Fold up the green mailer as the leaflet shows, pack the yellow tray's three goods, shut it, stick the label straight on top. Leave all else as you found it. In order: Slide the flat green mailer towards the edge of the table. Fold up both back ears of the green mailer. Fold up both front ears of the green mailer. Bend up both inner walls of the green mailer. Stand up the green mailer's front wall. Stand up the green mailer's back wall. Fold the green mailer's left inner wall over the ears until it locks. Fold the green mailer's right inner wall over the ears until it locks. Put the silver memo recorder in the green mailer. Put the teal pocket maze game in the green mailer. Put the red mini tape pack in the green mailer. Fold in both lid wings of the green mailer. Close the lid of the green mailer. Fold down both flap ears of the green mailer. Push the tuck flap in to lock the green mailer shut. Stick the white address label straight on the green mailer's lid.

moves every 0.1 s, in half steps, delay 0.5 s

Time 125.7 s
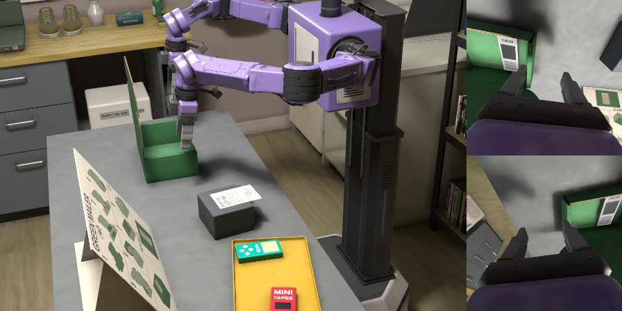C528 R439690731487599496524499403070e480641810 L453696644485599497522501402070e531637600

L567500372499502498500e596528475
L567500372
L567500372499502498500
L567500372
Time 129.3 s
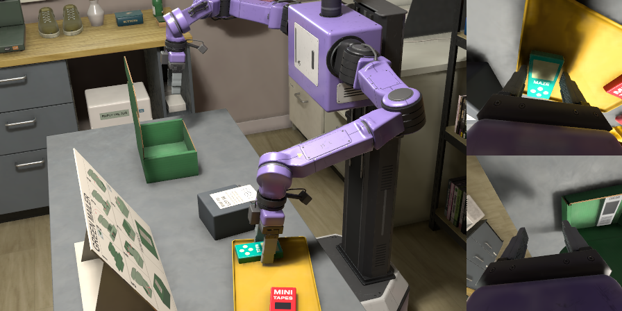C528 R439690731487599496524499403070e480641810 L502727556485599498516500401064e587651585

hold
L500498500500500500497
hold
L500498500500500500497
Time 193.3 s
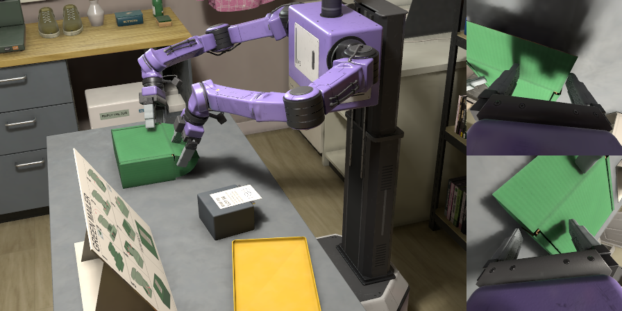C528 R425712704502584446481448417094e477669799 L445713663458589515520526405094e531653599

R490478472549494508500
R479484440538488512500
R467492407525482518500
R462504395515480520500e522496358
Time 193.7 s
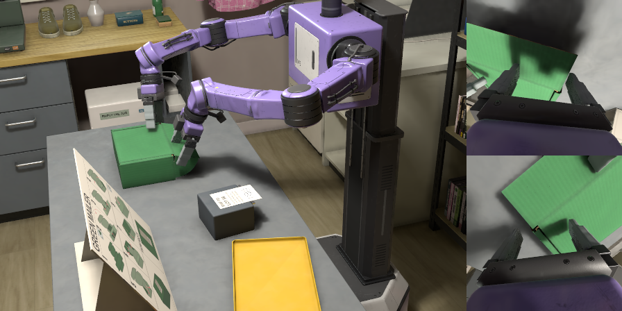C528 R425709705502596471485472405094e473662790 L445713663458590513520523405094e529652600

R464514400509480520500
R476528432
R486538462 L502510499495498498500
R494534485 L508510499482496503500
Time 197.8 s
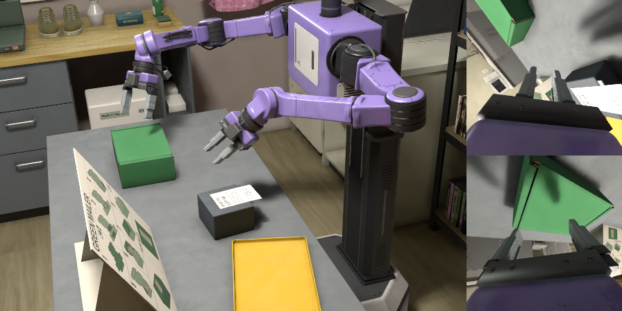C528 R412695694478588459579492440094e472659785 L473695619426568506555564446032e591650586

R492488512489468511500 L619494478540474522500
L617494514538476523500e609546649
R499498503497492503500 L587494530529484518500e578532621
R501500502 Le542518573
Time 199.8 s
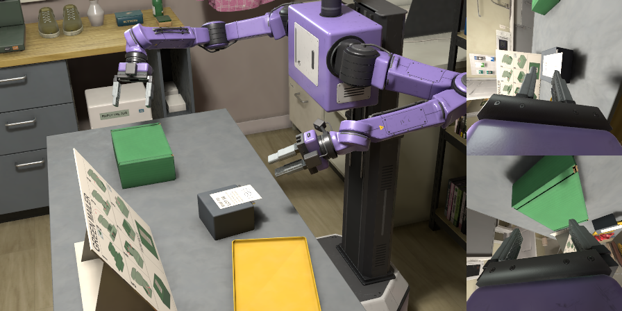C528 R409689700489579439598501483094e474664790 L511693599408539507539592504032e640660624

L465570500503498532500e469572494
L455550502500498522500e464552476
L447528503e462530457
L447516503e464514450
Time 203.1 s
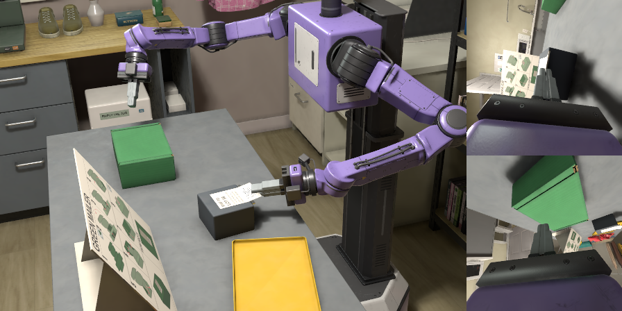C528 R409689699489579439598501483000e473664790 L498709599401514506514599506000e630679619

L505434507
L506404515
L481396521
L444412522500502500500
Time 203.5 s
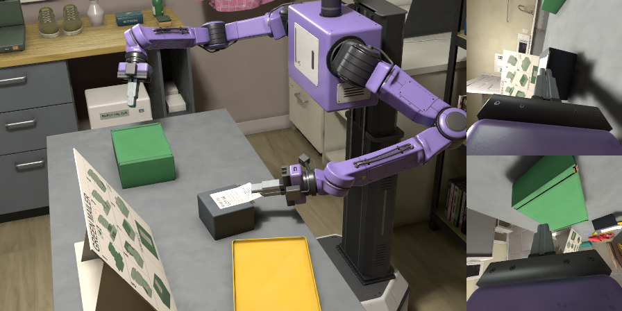C528 R409689699489579439598501483000e473664790 L498709599401514506514599506000e630682621

L409442526501504502500
L388470532
L386490548501504502500
L391500570498504501500
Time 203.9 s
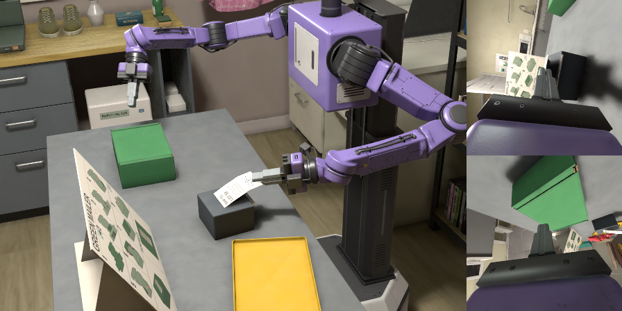C528 R409689699489579439598501483000e474664790 L499699600401514506515599506000e632678621

L399504591498504501500
L407504604498504501500
L420506608499504498500
L433506604e317364438
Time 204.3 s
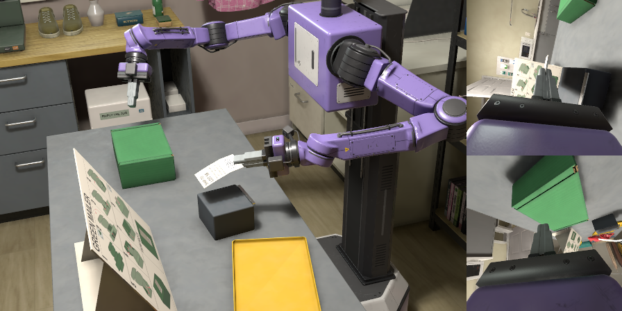C528 R409689699489579439598501482000e474664790 L482689605401514508514599507000e620667602

L444504604497504499500e302338464
L451504614e296356495
L452504627500506500500
R501500502 L450506634500506500500
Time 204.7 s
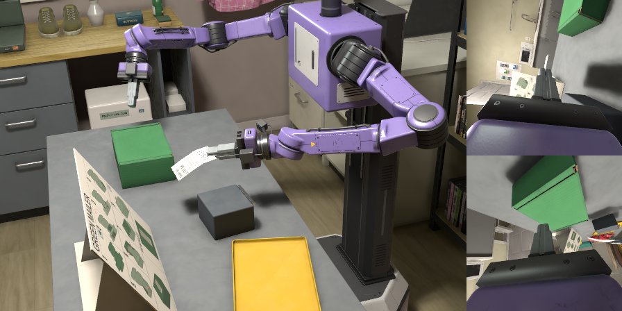C528 R409689699489579439598501482000e474664790 L467690621401513511514599506000e598662589

L448506633500506500500
L438506626500506500500
L430506621500506500500
L424506617500506500500
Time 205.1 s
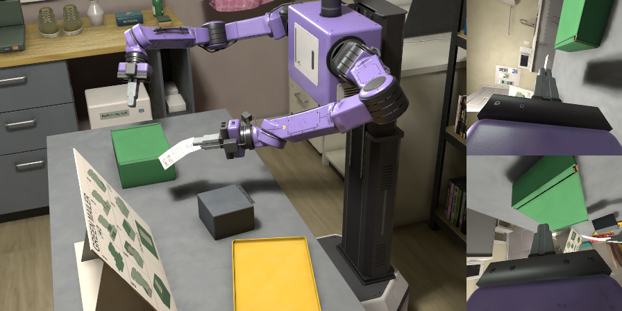C528 R409689699489579439598501483000e473664790 L459690635402514511515599505000e575643584

L421506616500506500500
L420504614500506500500
L429502600
L451500569500504500500
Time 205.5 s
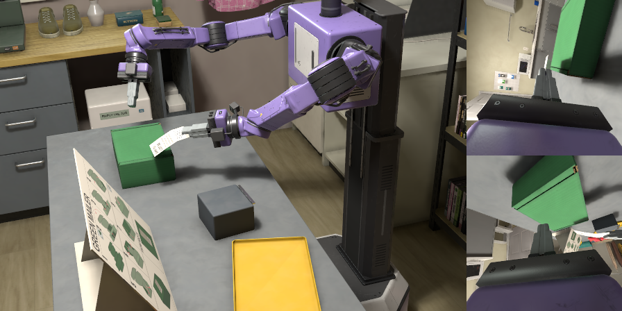C528 R409689700489579439598501482000e474664790 L450691655402514515515599505000e546633592

hold
hold
hold
hold
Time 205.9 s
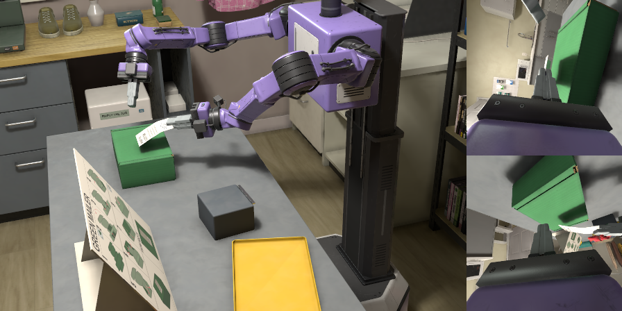C528 R409689700489579439598501482000e474664790 L437692674403514518515599504000e526633605

hold
hold
L480522493
L462542488
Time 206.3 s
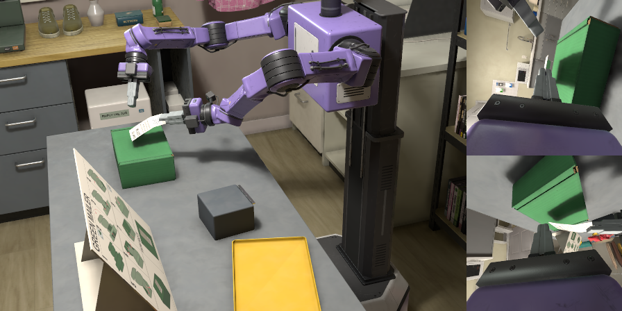C528 R409689700489579439598501483000e474664790 L433693680403514519515599504000e519633612

L462552488
R501502493502500499500 L475550493
R509512459508500499500 L490544498
R520524420514502496500 L498540501
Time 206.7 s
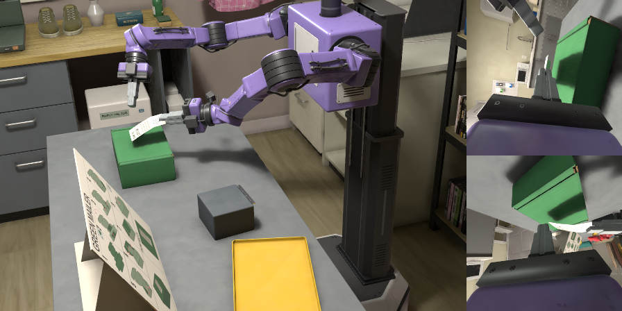C528 R409689700489579439598501483000e474664790 L433693680403514519515599504000e520633612

R528534388518502497500e485488398 L501528497
R531540374520502496500e493486386
R529554383519502498500e499496385
R524564403516502497500e508504397
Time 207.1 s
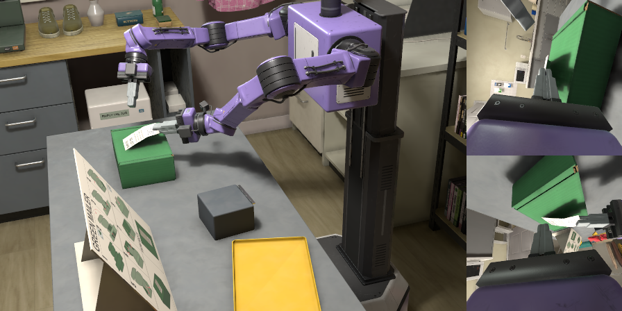C528 R409690699489579440598500482000e474664790 L427700678403514519515599504000e517638614

R516564437 L501500502
R510552467
R503534488
R501516497501500502500
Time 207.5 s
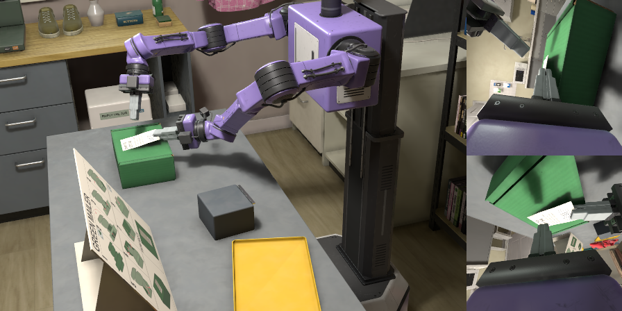C528 R413695682491585447598500482000e472662777 L427705678403514519515599504000e516642615

hold
hold
hold
R500512500 L500498500501500502513
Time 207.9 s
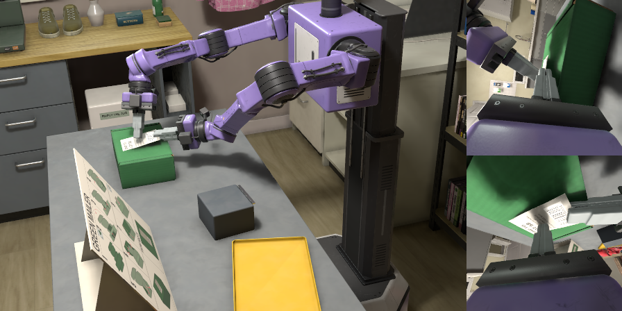C528 R415704672491588453598500481000e473663764 L427705678403514519515599504000e516642615

R500518500 L501498502
R500520500 L510498502
L519500505500500500500
L527500508
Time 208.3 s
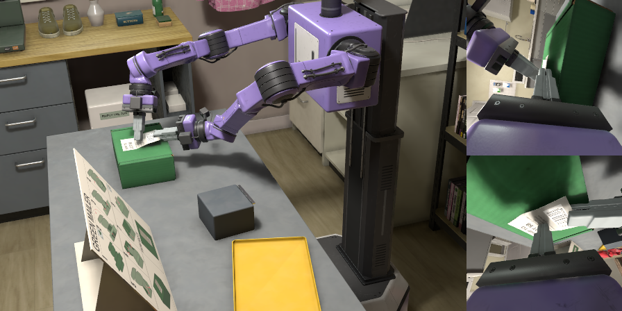C528 R416705672491588453598501481000e473664764 L427705678403514519515599504000e516642615

L536498509
L549494512
L569488519
L591482524
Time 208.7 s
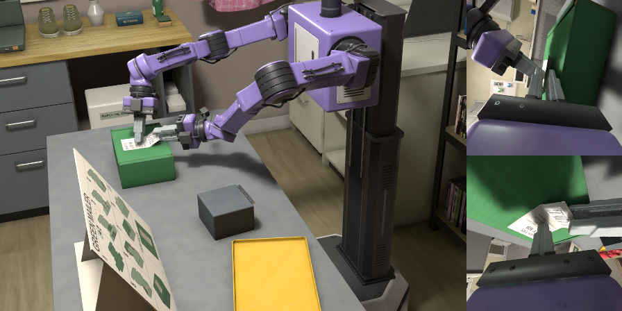C528 R416707672491588453598500481000e473664764 L428704678403513519515599504013e516642615

L598478526e513488486
L576484520e509490490
Le506498493
hold
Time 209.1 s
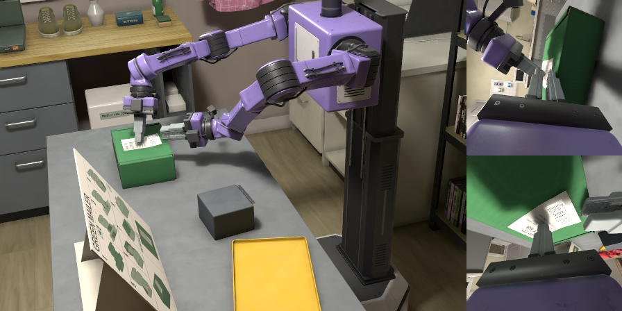C528 R416707672490587453598501481000e473664764 L436703680403514519515599504013e517640614

L503500501
hold
hold
R498498501500500500540
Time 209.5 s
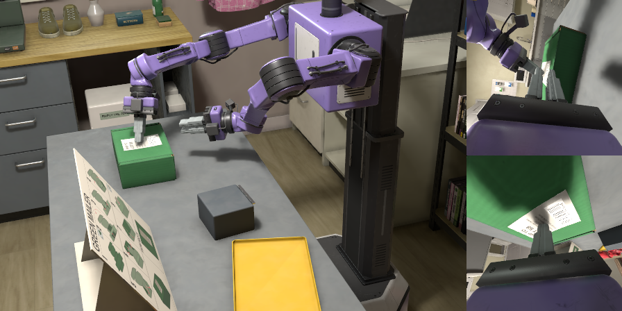C528 R416707672490587453598501481000e473664764 L448701684403514519515599504013e518639612

R498490501500500500540
R498482501500500500540
R499474498500500500540
R500478500500500500530
R500488500
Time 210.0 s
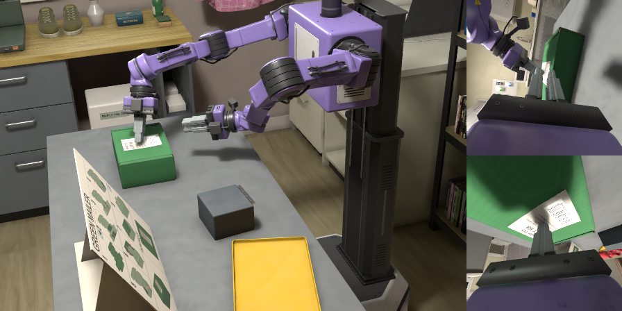C528 R416707672490587453598501481000e473664764 L449700684403514519515599504013e519639612

R500506500
R500520500
R500530500
R501532502
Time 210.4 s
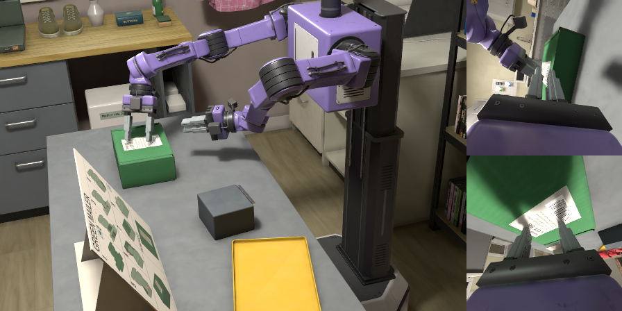C528 R415704672490588453598501481070e473663764 L449701684403514519515599504013e519639612

R501524502
hold
hold
hold
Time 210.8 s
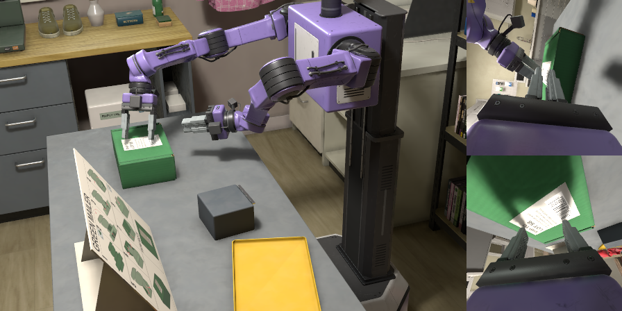C528 R415705672490588453598501481070e473663764 L449701684403514519515599504013e519639612

R499478507e500496504 L512480503500500500527
R495442519500500500500e494484518 L525464507
R488414544494500501500e492480547 L525462507
R483402568488500503500e489476572
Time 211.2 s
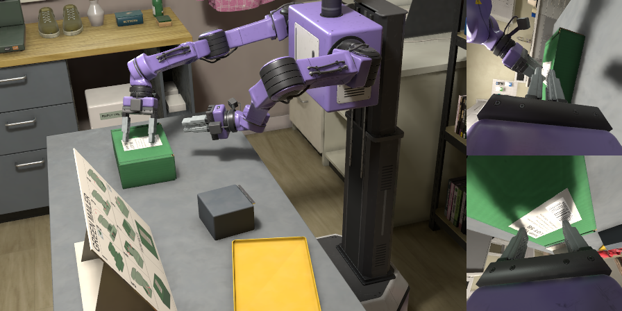C528 R415707672490587452598501481070e473664764 L449700684403514519515599504013e519639612

R480408587486500502500e492482584 L508488503
R477418588486500502500e498488583
R482440566
R491466536494498501500
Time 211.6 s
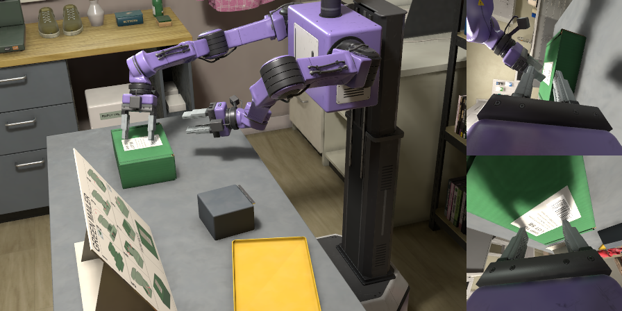C528 R415701674490587452598501481070e472662767 L452697685403514519515599504040e520636611

hold
hold
hold
hold
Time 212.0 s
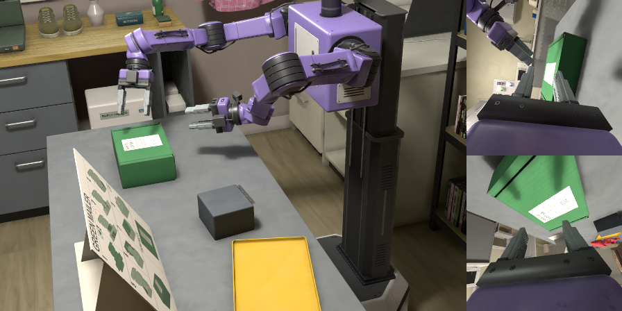C528 R412689686489583446598500481070e471660777 L453695685403514519515599504040e520635611

hold
hold
R500500500
hold
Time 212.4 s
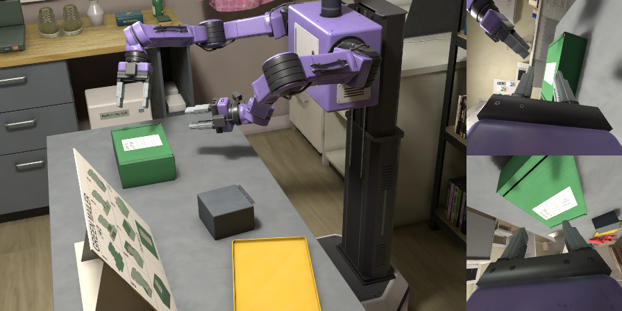C528 R411686689489582444598500482070e471660781 L453695685403514519515599504040e520635611

hold
hold
hold
hold
